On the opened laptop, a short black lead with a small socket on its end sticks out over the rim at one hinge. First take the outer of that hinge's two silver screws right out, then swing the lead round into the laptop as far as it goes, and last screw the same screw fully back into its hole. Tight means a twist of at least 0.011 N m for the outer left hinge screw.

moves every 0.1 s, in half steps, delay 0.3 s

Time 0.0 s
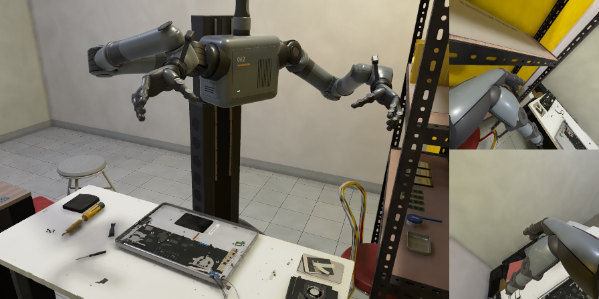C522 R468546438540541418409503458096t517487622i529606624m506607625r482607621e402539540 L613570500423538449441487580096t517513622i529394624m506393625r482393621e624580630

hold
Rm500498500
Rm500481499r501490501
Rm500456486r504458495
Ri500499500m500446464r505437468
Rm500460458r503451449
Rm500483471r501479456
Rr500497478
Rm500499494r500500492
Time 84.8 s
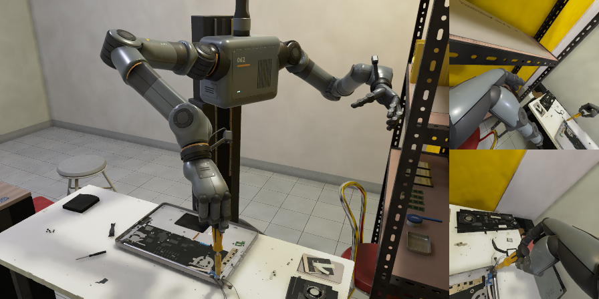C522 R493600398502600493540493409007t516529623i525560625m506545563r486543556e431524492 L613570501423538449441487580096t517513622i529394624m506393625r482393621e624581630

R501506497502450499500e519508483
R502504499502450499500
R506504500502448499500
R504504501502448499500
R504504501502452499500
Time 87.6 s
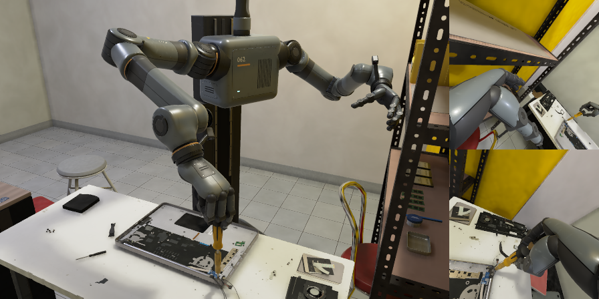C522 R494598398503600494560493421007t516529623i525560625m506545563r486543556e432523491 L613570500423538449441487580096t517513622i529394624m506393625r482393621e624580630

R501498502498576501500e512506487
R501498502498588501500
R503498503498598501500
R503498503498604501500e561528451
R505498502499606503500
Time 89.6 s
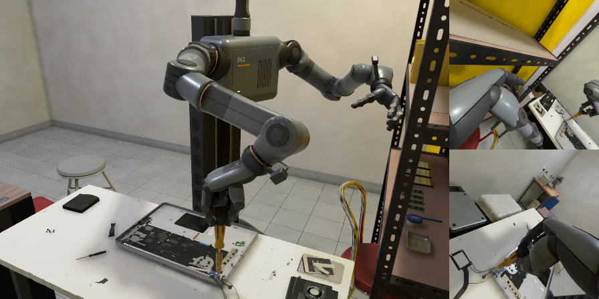C522 R495598402492600502402492516007t516529623i525560625m506545563r486543556e474540471 L613570500423538449441487580096t517513622i529394624m506393625r482393621e624581630

R501504502
R500504500
R500504500
hold
hold
hold
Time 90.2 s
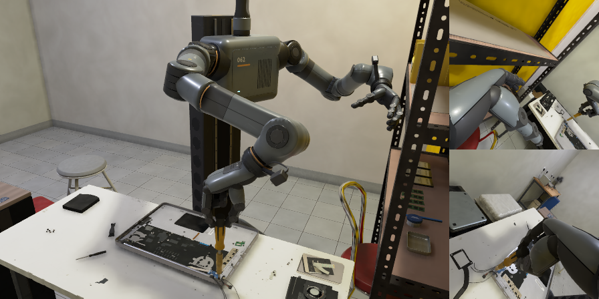C522 R496599402493600502402492516007t516529623i525560625m506545563r486543556e474541471 L613570500423538449441487580096t517513622i529394624m506393625r482393621e624581630

hold
R498498501
hold
hold
R499500503
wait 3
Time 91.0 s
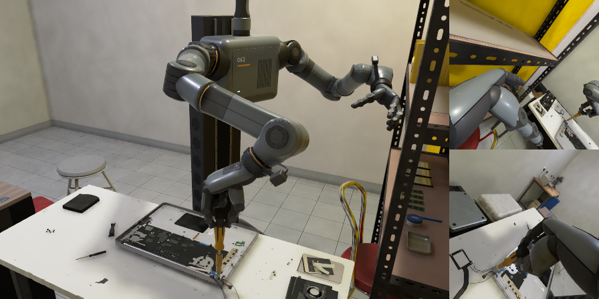C522 R495599402493600502402492516007t516529623i525560625m506545563r486543556e474541471 L613570500423538449441487580096t517513622i529394624m506393625r482393621e624581630

R500500500
hold
R500502500
R500504500
R500506500
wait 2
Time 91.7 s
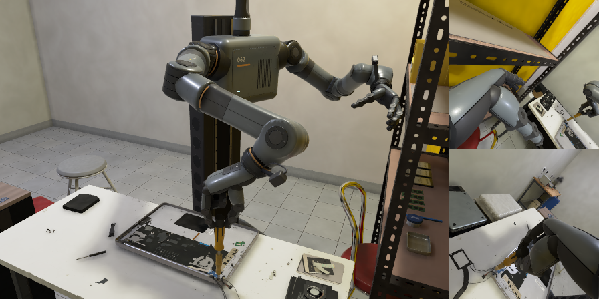C522 R495600402493600502402492516007t516529623i525560625m506545563r486543556e474541471 L613570500423538449441487580096t517513622i529394624m506393625r482393621e624581630

R500504500
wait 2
R498504501500474500500
R496504501500446500500
R492504503502424499500e418470514
R492504501502408499500e407464525
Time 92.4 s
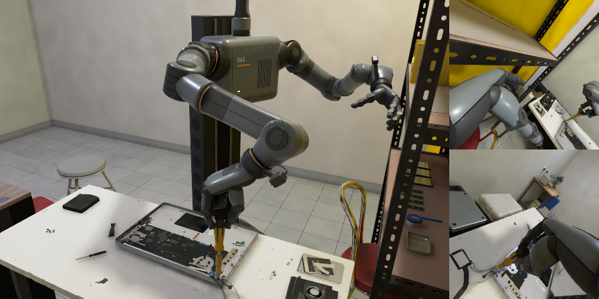C522 R495600402493600502402492516007t516529623i525560625m506545563r486543556e474541471 L613570500423538449441487580096t517513622i529394624m506393625r482393621e624581630

R491504499502400499500e402462535
R493504498502398499500e405466542
R495504498501398497500
R496506495501398497500
R496506495501398497500
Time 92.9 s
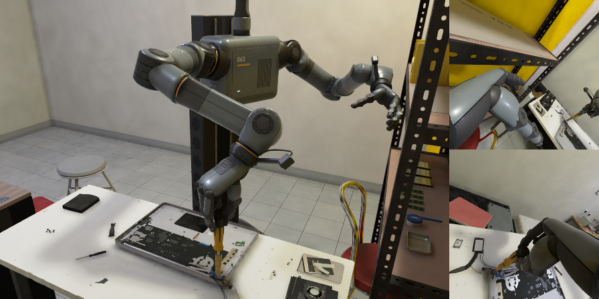C522 R494600401493600496416492446007t516529623i525560625m506545563r486543556e453534476 L613570500423538449441487580096t517513622i529394624m506393625r482393621e624581630

R496506495502400499500
R498506494502406499500
R499506496501412497500
R499506496501426497500
R498506494499438498500
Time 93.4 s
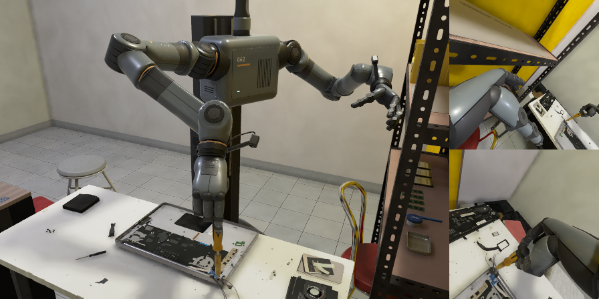C522 R493600399498600493486493401007t516529623i525560625m506545563r486543556e433526489 L613570501423538449441487580096t517513622i529394624m506393625r482393621e624581630

R498504494499446498500
R498504494500450500500
R501506496500450500500
R503506497500450500500e522508479
R502504499503450501500
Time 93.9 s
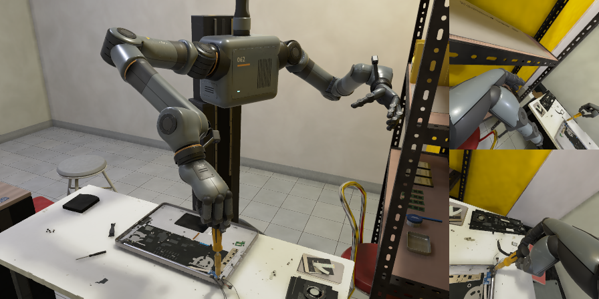C522 R493600398503600493554493416007t516529623i525560625m506545563r486543556e431523491 L613570501423538449441487580096t517513622i529394624m506393625r482393621e624581630

R504504501503448501500
R504504499502446499500
R504504501501452497500
R504504501502462499500
R501504502501480502500
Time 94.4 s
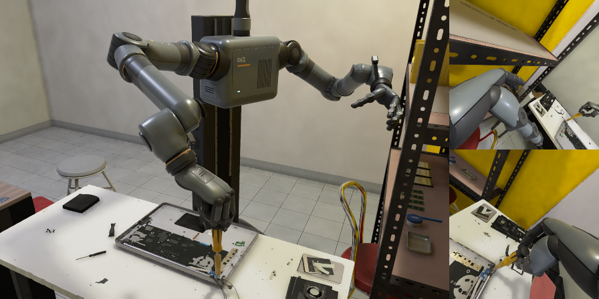C522 R494599398506600495589493454007t516529623i525560625m506545563r486543556e437526486 L613570500423538449441487580096t517513622i529394624m506393625r482393621e624581630

R501504502500494500500
hold
hold
R499496498
R499490498501504502500
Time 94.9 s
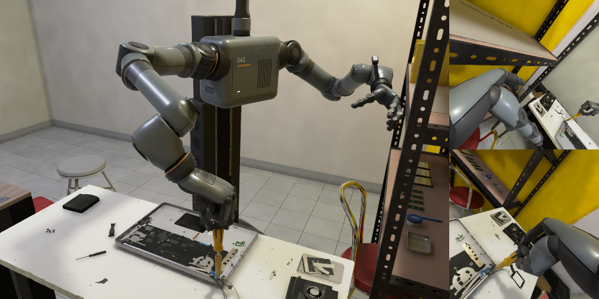C522 R495599398508600497598492481007t516529623i525560625m506545563r486543556e442531482 L613570500423538449441487580096t517513622i529394624m506393625r482393621e624581630

R499490498501518502500
R498494501500534500500
R496496501500550500500
R497496503500558500500
R499496503498558501500
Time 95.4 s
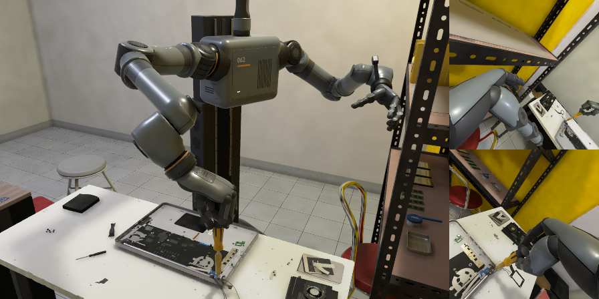C522 R495598398507600497597493475007t516529623i525560625m506545563r486543556e441530483 L613570500423538449441487580096t517513622i529394624m506393625r482393621e624581630

R499498503498554501500
R499498504499552498500
R501500504499552498500
R501500504500552500500
R501500502500558500500
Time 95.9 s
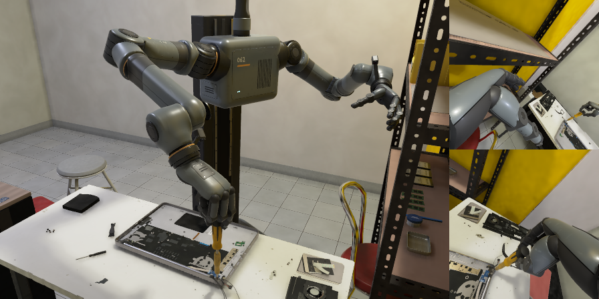C522 R494598398504600494573493431007t516529623i525560625m506545563r486543556e433523490 L613570500423538449441487580096t517513622i529394624m506393625r482393621e624581630

R501500502500566500500
R501498502498572501500
R501498502498584501500e524508477
R503498503498598501500
R505496502498604501500
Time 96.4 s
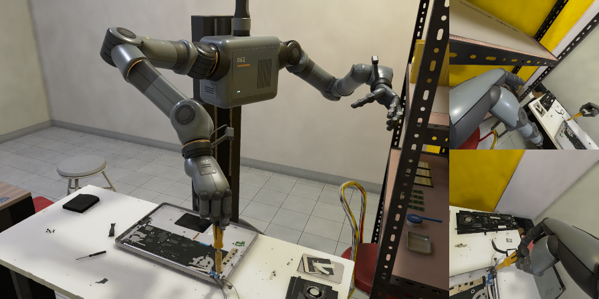C522 R493598399501600494527494404007t516529623i525560625m506545563r486543556e431523491 L613570500423538449441487580096t517513622i529394624m506393625r482393621e624581630

R504500505499604503500
R504500505501606502500e586528448
R505498502501606502500
R507498502501604502500
R508504504501602502500
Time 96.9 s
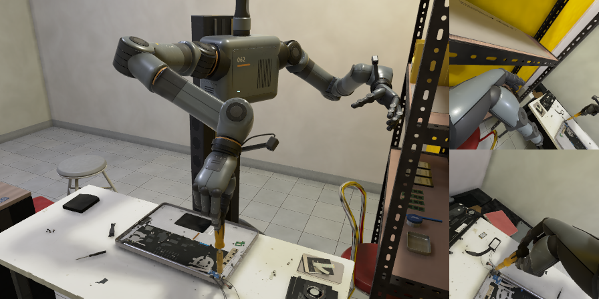C522 R494598400496600493450492414007t516529623i525560625m506545563r486543556e443529481 L613570500423538449441487580096t517513622i529394624m506393625r482393621e624581630

R507506502501588502500
R504504501503566501500e579518489
R503502501500536500500
R501502502500512500500
hold
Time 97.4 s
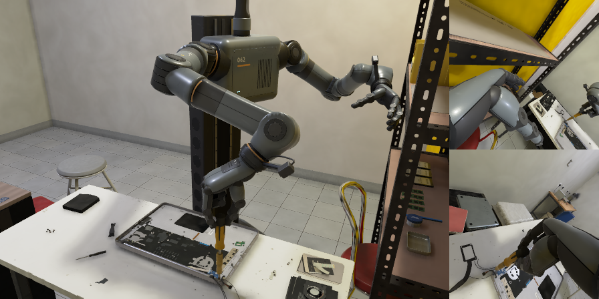C522 R495599401492600500401492492007t516529623i525560625m506545563r486543556e469538472 L613570500423538449441487580096t517513622i529394624m506393625r482393621e624581630

hold
hold
R501502502
R499504503
R497504503
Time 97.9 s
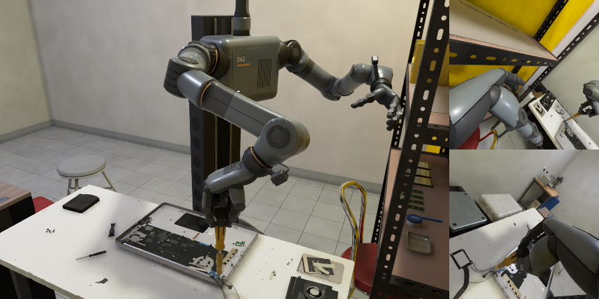C522 R496599402493600502401492515007t516529623i525560625m506545563r486543556e475539471 L613570500423538449441487580096t517513622i529394624m506393625r482393621e624580630

R497504503
hold
hold
hold
R498506501
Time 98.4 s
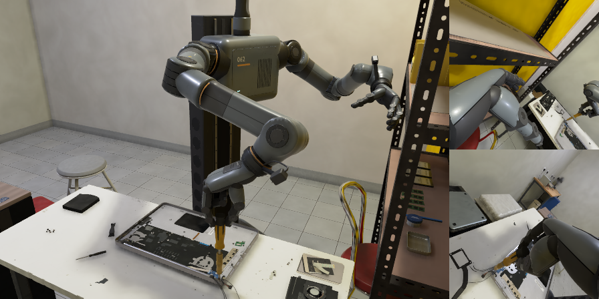C522 R495599403493600502401492515007t516529623i525560625m506545563r486543556e474539471 L613570500423538449441487580096t517513622i529394624m506393625r482393621e624580630

R499506503
R499506503
R499508503
hold
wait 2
R498508501
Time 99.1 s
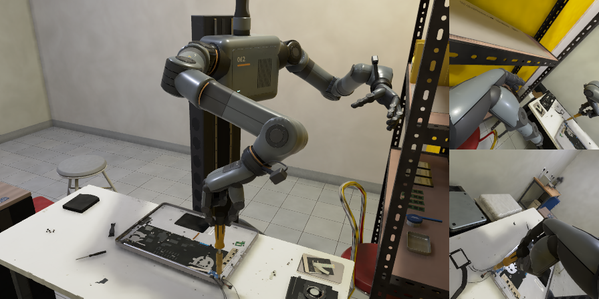C522 R495599403493600502401492515007t516529623i525560625m506545563r486543556e473539471 L613570500423538449441487580096t517513622i529394624m506393625r482393621e624580630

R497510503
R497512503
R498514501
R499516498
R499518498
hold
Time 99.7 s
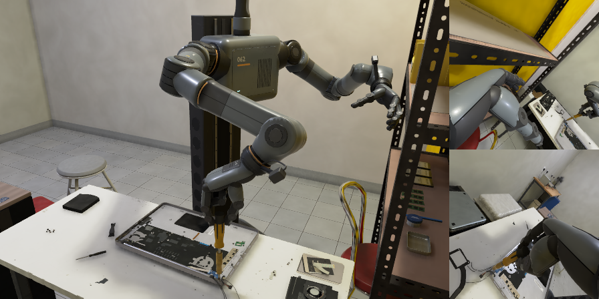C522 R495599404493600501401492515007t516529623i525560625m506545563r486543556e472539471 L613570501423538449441487580096t517513622i529394624m506393625r482393621e624580630

hold
R499512498
R501508497
R501504496
R499498498
R500496500
R500494500
